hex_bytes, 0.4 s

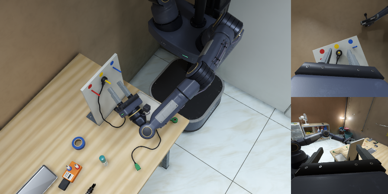R -160 835 1039, 32 19 -93, -92 -16 -35, 110. L -180 1022 620, -57 -46 68, 54 41 74, 50. Camera 2121, -5 87 49, 100 5 0

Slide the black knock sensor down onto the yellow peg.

8027FC8037FF8008000008837FC7297FF8008008C2
